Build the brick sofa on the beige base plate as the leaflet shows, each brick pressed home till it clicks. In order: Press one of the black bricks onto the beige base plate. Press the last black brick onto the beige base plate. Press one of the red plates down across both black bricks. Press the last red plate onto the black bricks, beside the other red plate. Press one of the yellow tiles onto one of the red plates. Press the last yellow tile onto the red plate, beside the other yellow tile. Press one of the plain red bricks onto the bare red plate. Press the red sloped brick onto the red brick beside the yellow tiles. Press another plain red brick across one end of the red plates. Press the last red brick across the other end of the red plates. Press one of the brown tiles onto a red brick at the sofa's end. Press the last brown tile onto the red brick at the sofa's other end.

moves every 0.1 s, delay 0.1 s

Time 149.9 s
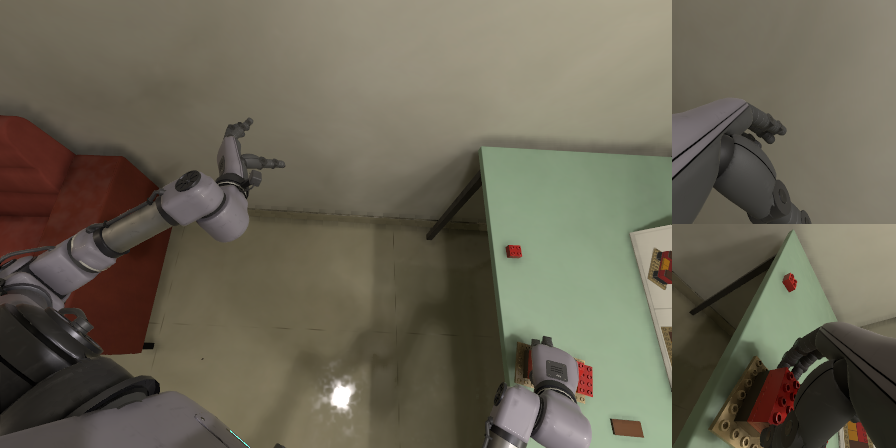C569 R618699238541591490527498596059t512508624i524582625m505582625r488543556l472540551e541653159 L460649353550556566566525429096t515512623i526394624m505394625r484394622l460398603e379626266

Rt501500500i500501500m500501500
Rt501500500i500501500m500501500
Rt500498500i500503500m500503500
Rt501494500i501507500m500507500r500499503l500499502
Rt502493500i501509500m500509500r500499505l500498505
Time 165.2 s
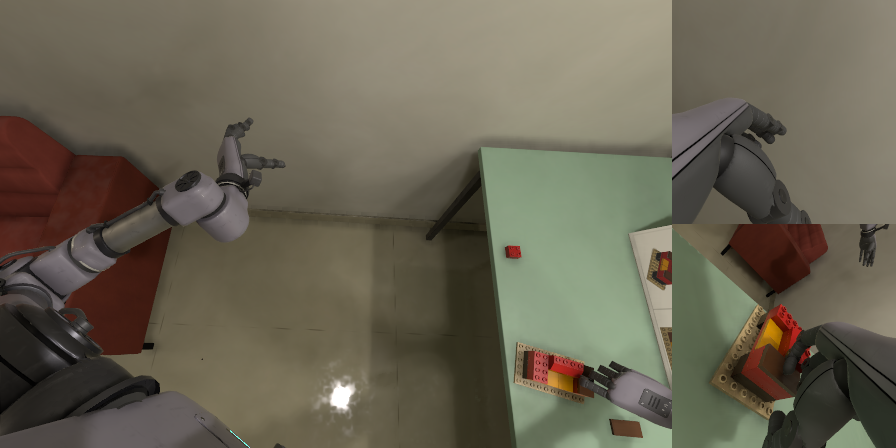C568 R649698231508594532408495539024t515519609i523572606m505543574r489540566l473538559e598623186 L460650353550556566566525429096t515512623i526394624m505394625r484394622l460398603e379626266

R495515495
R495516494i500505508
Ri500506508
Ri500506509
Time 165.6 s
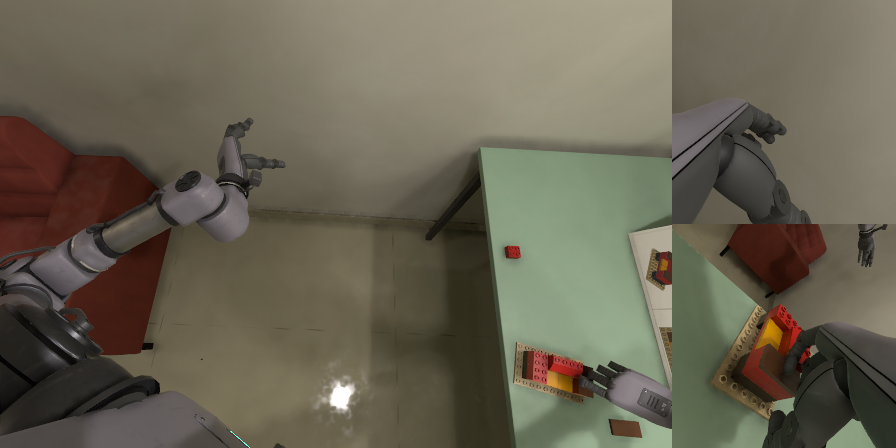C568 R649698231507594532408494539024t515519609i523572605m505543574r489540566l473538559e598623187 L460650353550556566566525429096t515512623i526394624m505394625r484394622l460398603e379626266

Ri500507510
Ri500508510
R495514495
R498501496500502499500
R502488496500506500500
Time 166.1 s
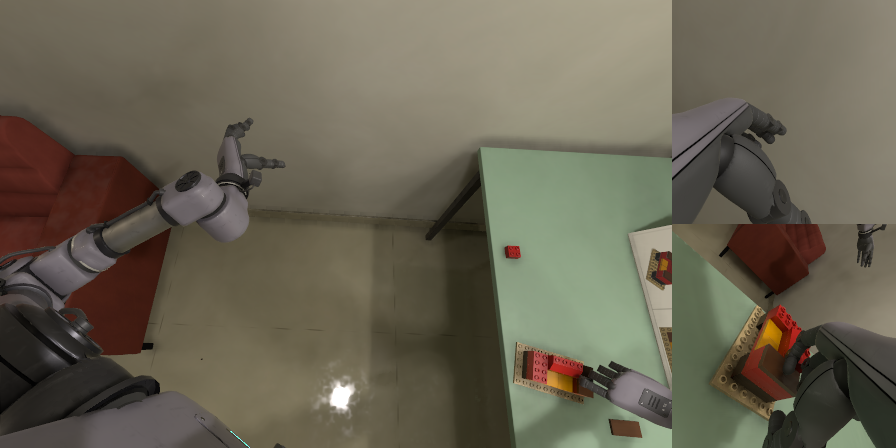C568 R649698231507595532408494539024t515519609i523572607m505543574r489540566l473538559e598623187 L460650353550556566566525429096t515512623i526394624m505394625r484394622l460398603e379626266

R506487492501515499500
R511490486502524498500i500500499
R513496478502532498500i500496496
R515500475503536498500i500495495
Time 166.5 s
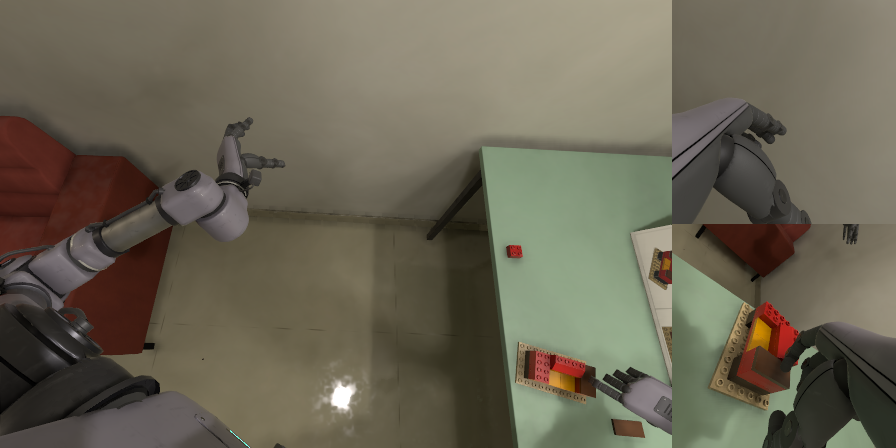C568 R652693227514594530418494558028t515519609i524579615m505543574r489540566l473538559e597625171 L460649353550556566566525429096t515512623i526394624m505394625r484394622l460398603e379626266

R515504475503539498500
R516506475503540498500
R516507476502540498500
R516508477501538497500
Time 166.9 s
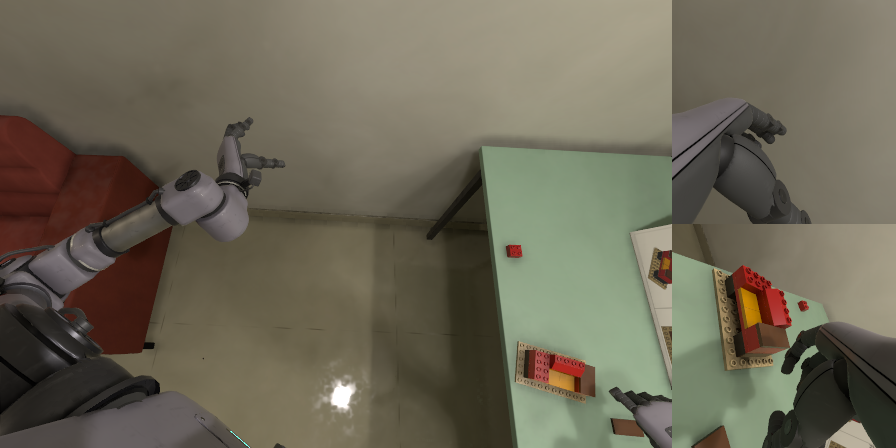C569 R659694217530593520460493592025t515519609i523574610m505543574r489540566l473538559e593622147 L460649353550556566566525429096t515512623i526394624m505394625r484394622l460398603e379626266

R514507480501534497500
R511506484501528497500
R508503489501520498500
R506502493501513498500
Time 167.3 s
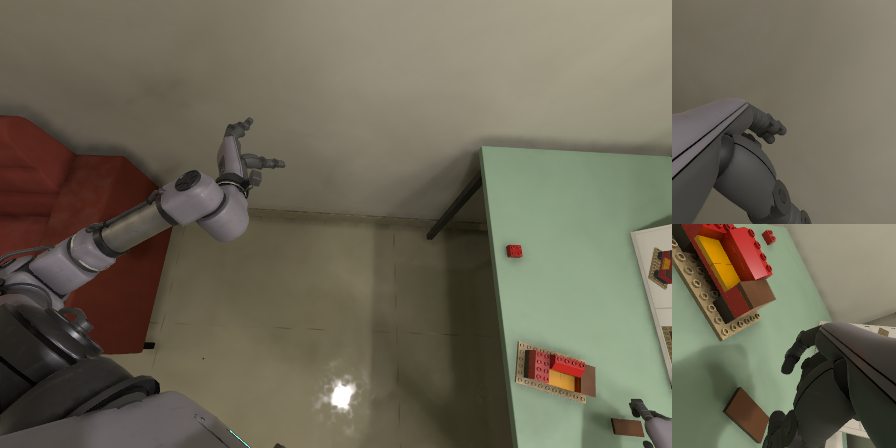C569 R666697208538592503507493599025t515519609i523574610m505543574r489540566l473538559e586622138 L460649353550556566566525429096t515512623i526394624m505394625r484394622l460398603e379626266

R503501497500506498500
R501501499500503499500
hold
hold
